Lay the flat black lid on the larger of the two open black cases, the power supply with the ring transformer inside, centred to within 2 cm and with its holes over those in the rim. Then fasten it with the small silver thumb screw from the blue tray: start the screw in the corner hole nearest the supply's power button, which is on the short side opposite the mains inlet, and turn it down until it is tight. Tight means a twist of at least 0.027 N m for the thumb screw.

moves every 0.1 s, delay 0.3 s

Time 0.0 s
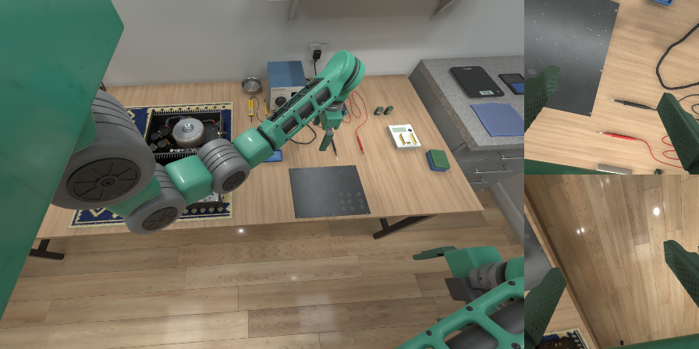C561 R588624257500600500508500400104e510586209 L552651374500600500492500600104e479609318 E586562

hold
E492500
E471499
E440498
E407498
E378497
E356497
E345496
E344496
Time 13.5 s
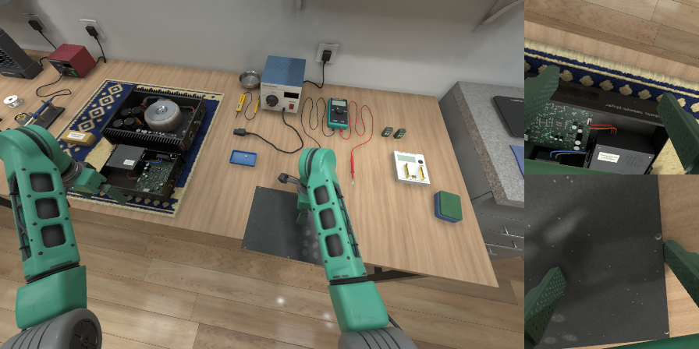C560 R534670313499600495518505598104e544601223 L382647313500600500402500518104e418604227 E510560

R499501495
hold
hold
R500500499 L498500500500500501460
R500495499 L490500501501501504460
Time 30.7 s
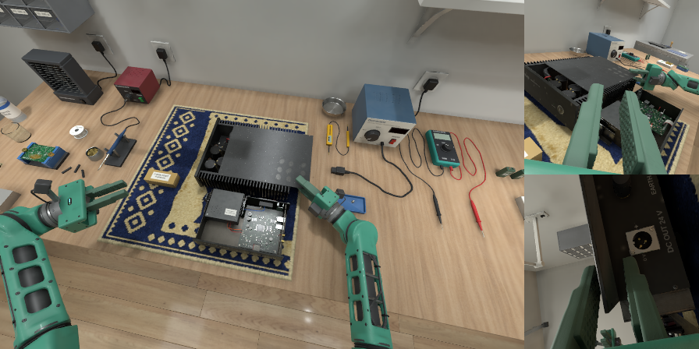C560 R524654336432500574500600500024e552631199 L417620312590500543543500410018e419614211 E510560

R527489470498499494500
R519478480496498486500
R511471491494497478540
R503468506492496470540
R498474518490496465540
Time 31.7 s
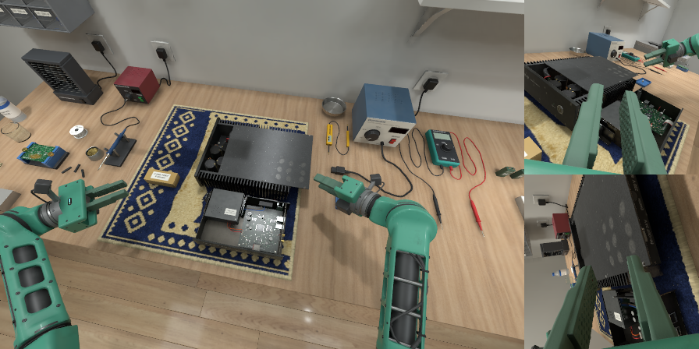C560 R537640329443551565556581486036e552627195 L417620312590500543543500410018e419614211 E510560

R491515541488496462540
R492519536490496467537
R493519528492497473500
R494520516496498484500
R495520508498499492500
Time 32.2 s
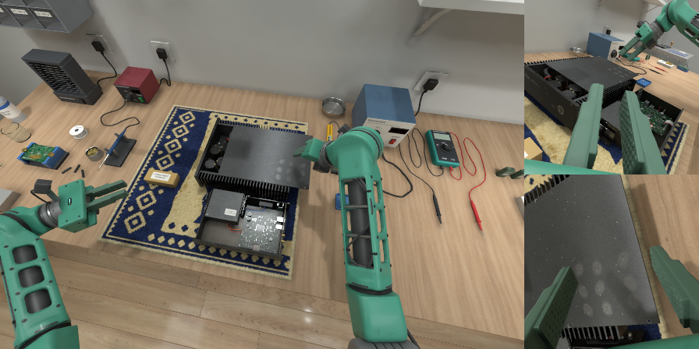C560 R533643349485587548594527480080e547612224 L417620312590500543543500410018e419614211 E510560

R498517502
R498511501
R499505500
hold
hold
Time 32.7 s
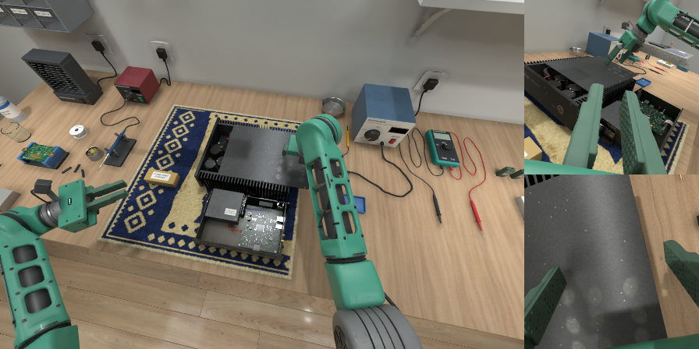C560 R531651356503591542598506481104e540603235 L417620312590500543543500410018e419614211 E510560

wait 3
R498500501
R495500502
R490500503
R487500503
R485500503
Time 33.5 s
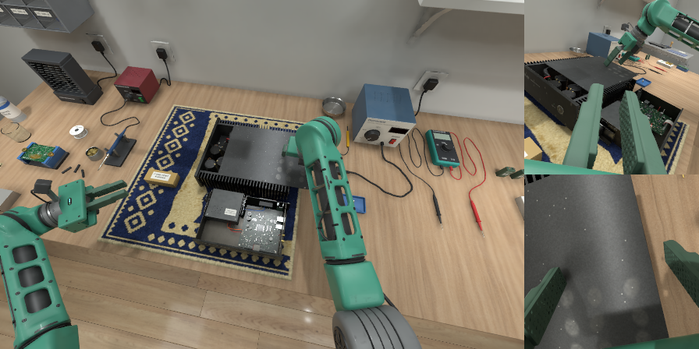C560 R531652355503590543598506481104e540604235 L417620312590500543543500410018e419614211 E510560

R484500503
R482500503500499500500
R481500503
R481499503
R482499502
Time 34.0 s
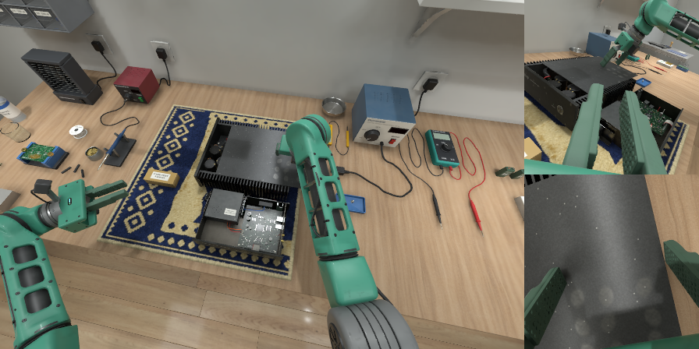C560 R525652357503590542598506481104e538602237 L417620312590500543543500410018e419614211 E510560

R486500502
R491500502
R495500501
hold
R499500500
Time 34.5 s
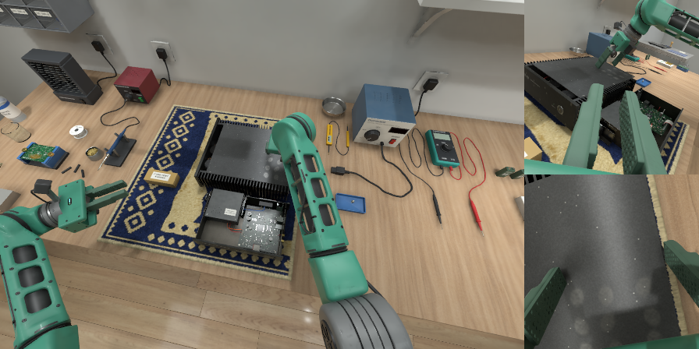C560 R517652358503591542598505482104e534599239 L417620312590500543543500410018e419614211 E510560

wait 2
R499500500
R497500501
R495500501
R493500502
R493500502
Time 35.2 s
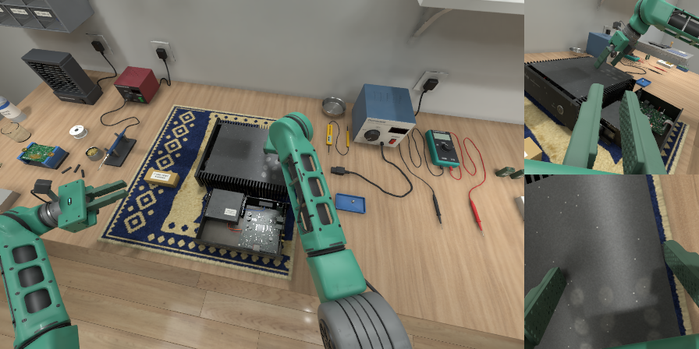C560 R516652358503591542598505482104e534599239 L417620312590500543543500410018e419614211 E510560

R492500502
R493500501
R494500501
hold
hold
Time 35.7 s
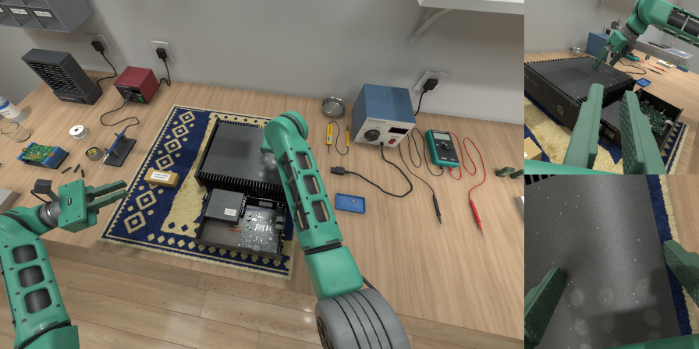C560 R513652359503591542598505482104e533597240 L417620312590500543543500410018e419614211 E510560

hold
R501497500
R504493499
R512488496498500500500
R521487491495500500460
R534488485491500501460
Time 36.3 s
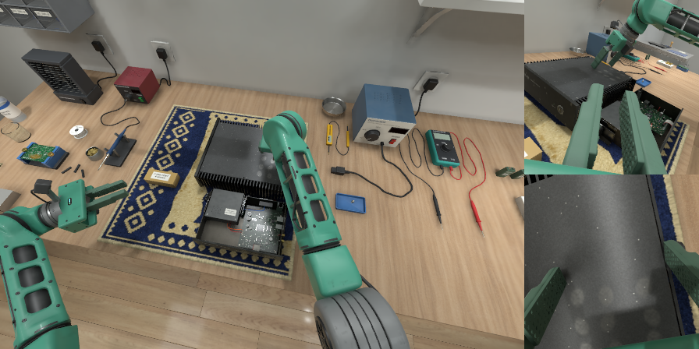C560 R512651359503591542598505482104e532597240 L417620312590500543543500410018e419614211 E510560

R545492479488500501460
R553497473484500501500
R558501469482500501500
R559502469482500501460
R560506468482499501460
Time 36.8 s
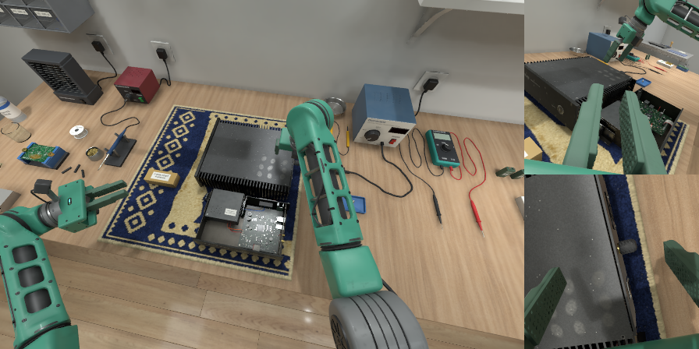C560 R527646352502595531598504482103e538596240 L417620312590500543543500410018e419614211 E510560

R556512468485499500460
R552518470489500500460e521507493
R546527471494500500460e518520487
R543533473497500500460e517526482 Le500501500
R538533476499500500466
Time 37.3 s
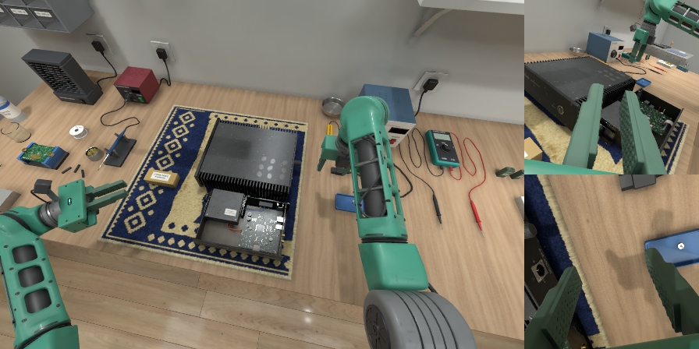C560 R555649337500600504598501482061e550592241 L417620312590500543543500410018e419614211 E510560

R533530479
R525522485
R516515490
R507507496
hold
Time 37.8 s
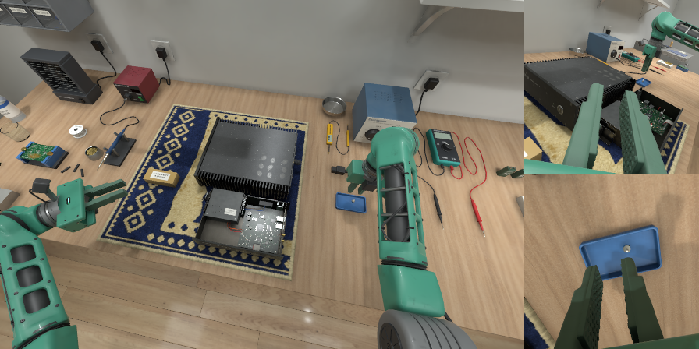C560 R576662324500600500598500483016e560601231 L419618309590500544544500410018e422613208 E510560

hold
R500500500
hold
R500502500
R500506500
R500513500
R500520501
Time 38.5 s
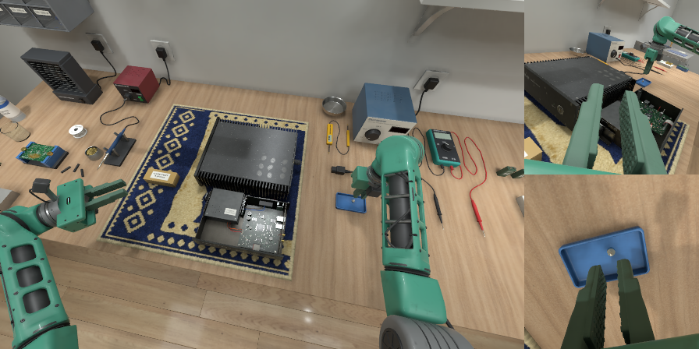C560 R579664322500600500598500483014e561603229 L419618309590500544544500410018e422613208 E510560

R500522501
R500519501
R500514500
R499510500
R500505500
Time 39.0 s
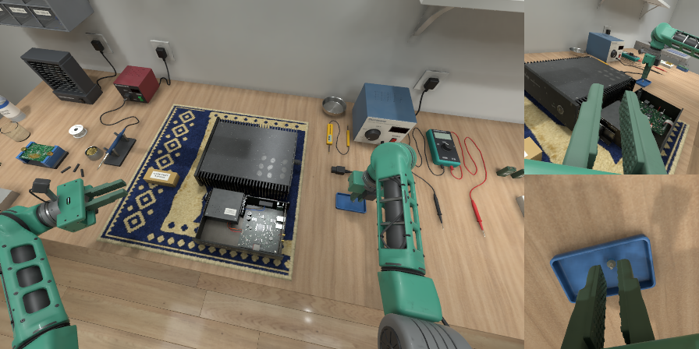C560 R579672323500600500598500483014e561604230 L419618309590500544544500410018e422613208 E510560

hold
hold
R500500500500500500487
hold
hold
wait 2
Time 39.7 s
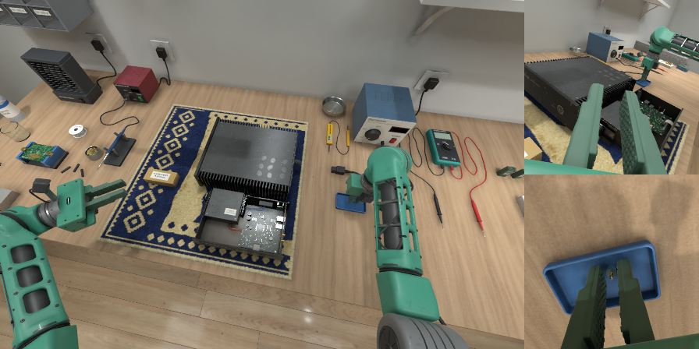C560 R579676322500600500598500483014e561605230 L419618309590500544544500410018e422613208 E510560

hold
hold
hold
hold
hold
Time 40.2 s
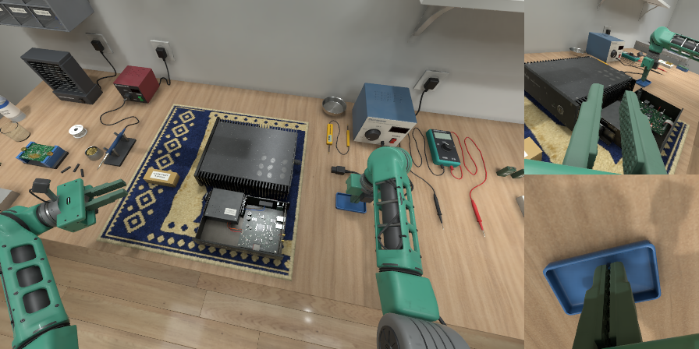C560 R579676322500600500598500483002e561605230 L419618309590500544544500410018e422613208 E510560

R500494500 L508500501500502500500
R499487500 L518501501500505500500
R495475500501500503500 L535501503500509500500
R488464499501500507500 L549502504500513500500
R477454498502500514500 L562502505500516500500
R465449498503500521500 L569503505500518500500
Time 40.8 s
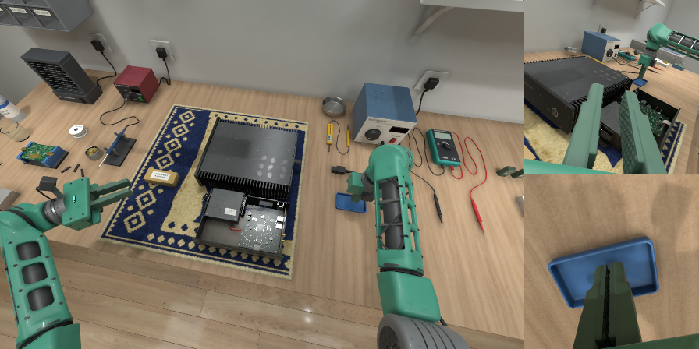C560 R579672323500600500598500483002e561605230 L423618310592500540540500408018e422613209 E510560

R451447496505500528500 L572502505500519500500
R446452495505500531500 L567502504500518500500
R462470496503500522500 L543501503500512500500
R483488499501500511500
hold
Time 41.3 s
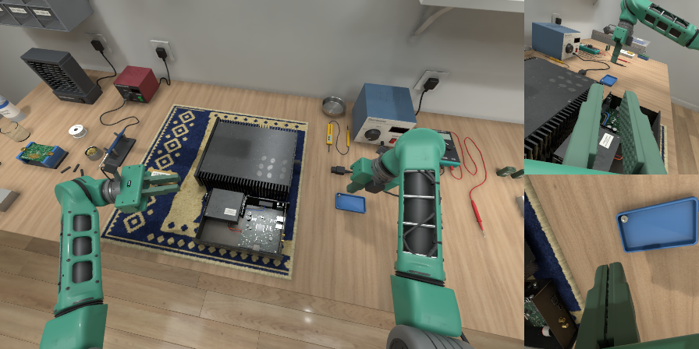C560 R561650323469595507593532483000e559602227 L453620314599500512512500401018e423614217 E510560

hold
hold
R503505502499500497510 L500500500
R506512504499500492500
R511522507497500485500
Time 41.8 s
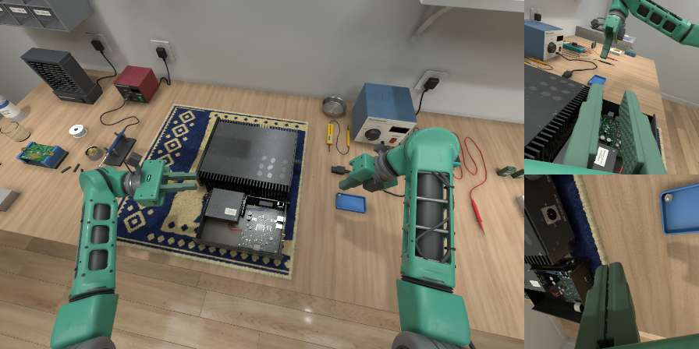C560 R556644321456589508588545484000e562599224 L462619313600500505505500400018e426612219 E510560

R516531510496500479500
R520537512496500476500
R520538512496500476500
R517536509497500481500
R512531507498500487500
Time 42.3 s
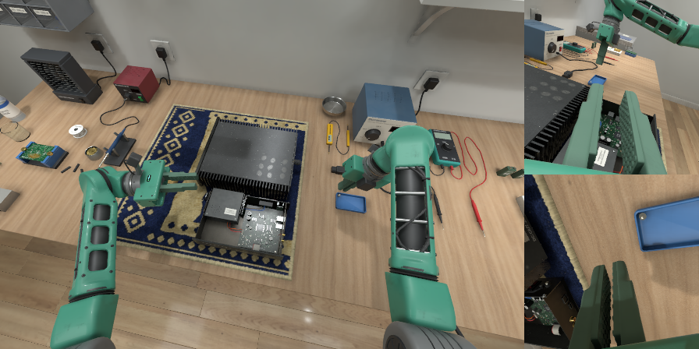C560 R561654324476597504595524483009e560599228 L462619313600500505505500400018e426612219 E510560

R508523505499500493500
R504516503
hold
R500503500
hold
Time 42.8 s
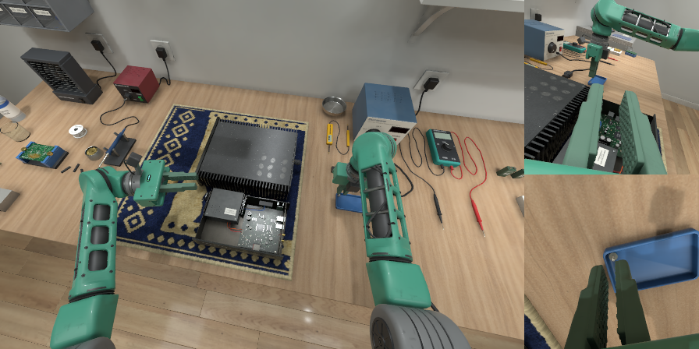C560 R567669328500600499598500482010e557600234 L462619313600500505505500400018e426612219 E510560

hold
R500501500
R500503500
R500505500
R500506500
R500506500
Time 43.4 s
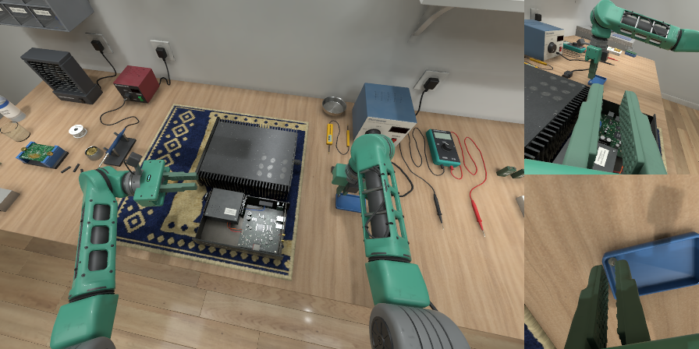C560 R567670328500600500598500482010e557600234 L462619313600500505505500400018e426612219 E510560

R500506499
R500506500
R500506500
R500504500
R500503500
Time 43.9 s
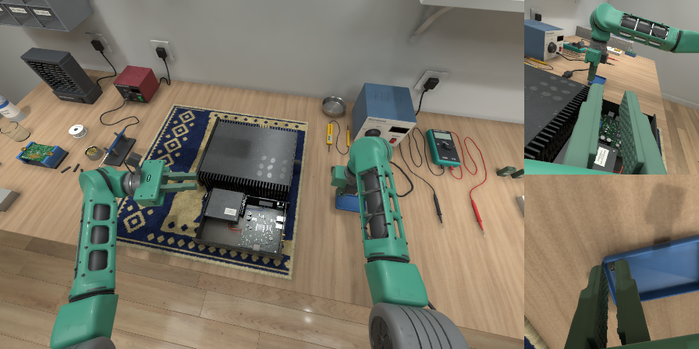C560 R567673328500600500598500482010e557601234 L462619313600500505505500400018e426612219 E510560

hold
R500502500
R500502500
hold
R500500500
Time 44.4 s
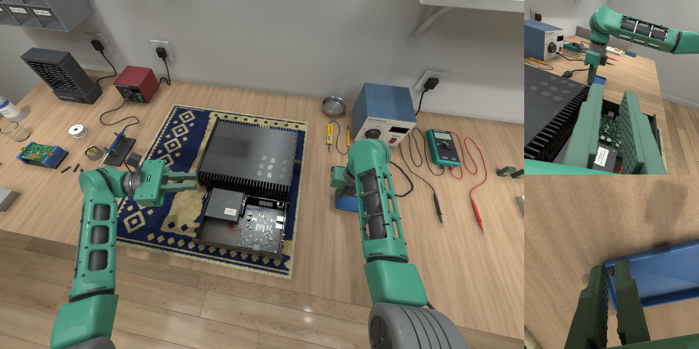C560 R567675328500600500598500482010e557601234 L462619313600500505505500400018e426612219 E510560

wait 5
R500500499500500500490
R500501499
hold
hold
hold
R500501500
hold
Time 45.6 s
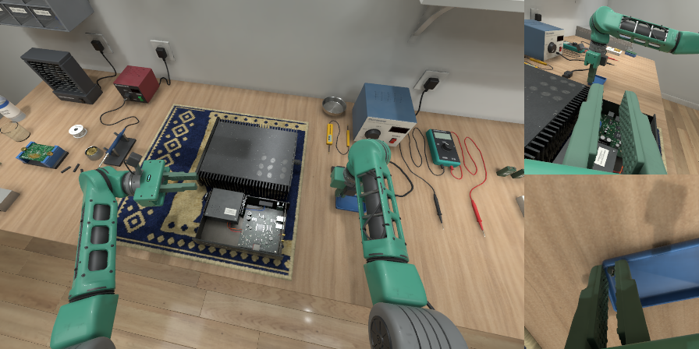C560 R567675328500600500598500482010e557601234 L462619313600500505505500400018e426612219 E510560

hold
hold
hold
hold
R500498500
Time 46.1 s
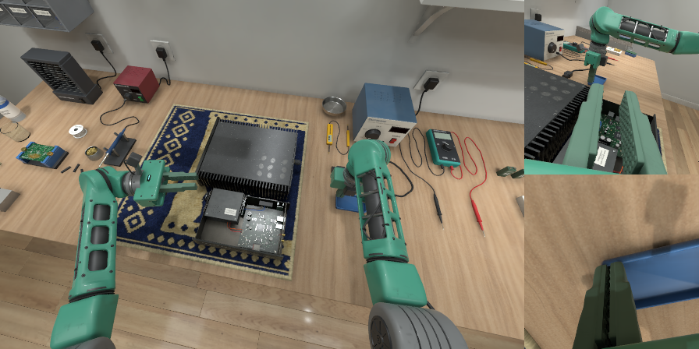C560 R567675328500600500598500482002e557601234 L462619313600500505505500400018e426612219 E510560

R500495500
R502491498
R505488495
R508488492
R511489490
R510493491
R507495494
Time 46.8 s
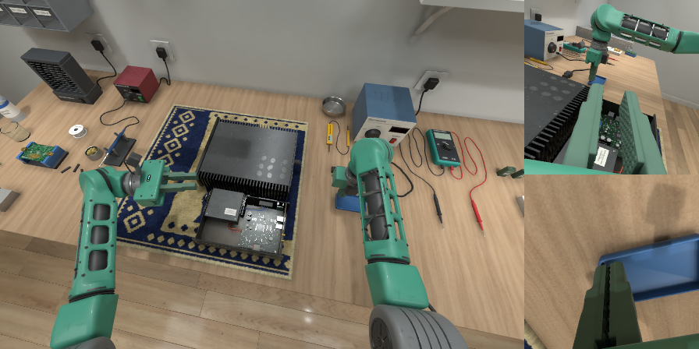C560 R567673328500600500598500482002e555603234 L461620315600500504504500400018e424613222 E510560

R503498497
hold
hold
R499495500 L507500501500502500500
R497489500501500502500 L517501501500504500500
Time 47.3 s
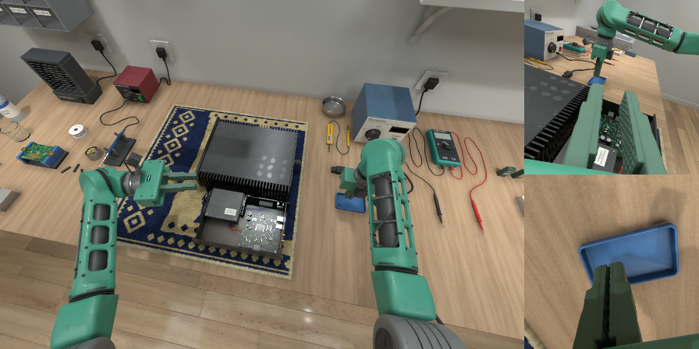C560 R572669323500600500598500482002e559603230 L462619313600500505505500400018e426612219 E510560

R490477499502500506500 L532501502500509500500
R481468498502500512500 L544501503500512500500
R469458498503500520500 L553501503500513500500
R460454497504500526500 L556501502500511500500
R451455494505500531500 L552501498500508500500
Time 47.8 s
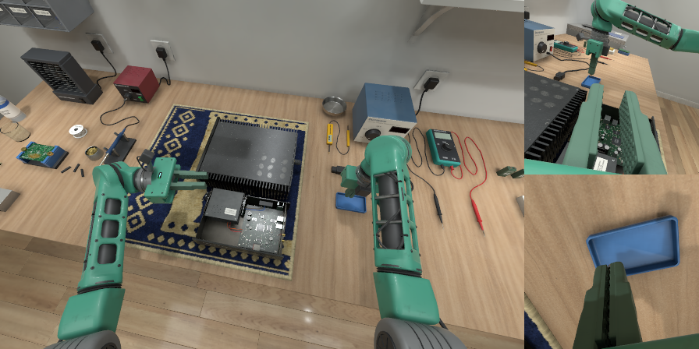C560 R570663323495600502598505482002e559602229 L471620313600500497497500400018e427611222 E510560

R445458493506500534500 L545501495500505500500
R439465492506500536500 L532501495
R436470492506500537500 L520500497
R434475492507499537500 L508500499
R434475492507500537500e493522479 L502500500e501499499
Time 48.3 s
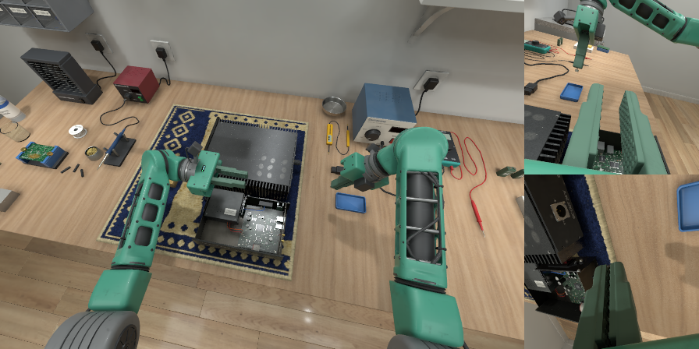C560 R546643322451587510585550484002e558600225 L494621315598500481481500402018e431611233 E510560

R435474491507500538500 Le500499499
R438474490507500537500
R444476491506500535500
R450478492505500531500 L500499500
R464484495504500524500
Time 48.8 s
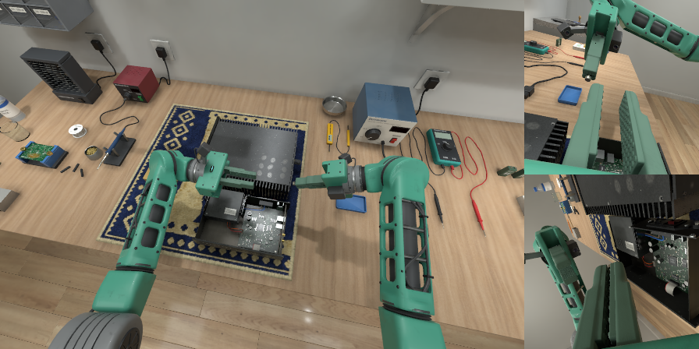C560 R516628316410541516541591493002e558606214 L499620313598500482482500402018e435609230 E510560

R477489497503500516500
R489494498502501508500
hold
hold
hold
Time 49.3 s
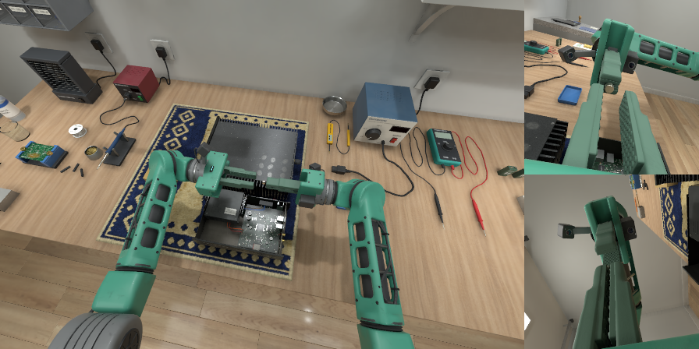C560 R498620313402501518501600500002e553613208 L499620313598500482482500402018e435609230 E510560

hold
hold
L502500500
L505500499
L509500498
L511500497
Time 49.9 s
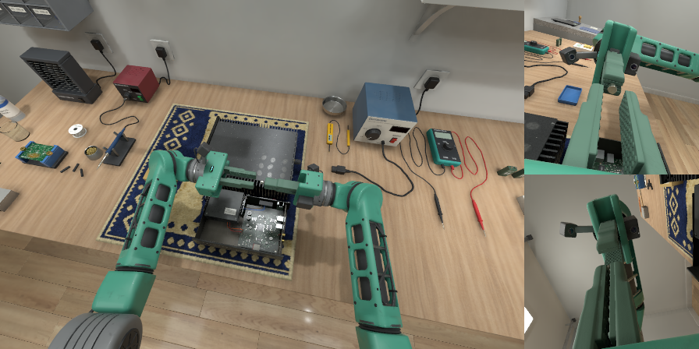C560 R497620313402500518500600500002e553613207 L499620313598500482482500402018e435609230 E510560

L510500497
L507500498
hold
L501500500
hold
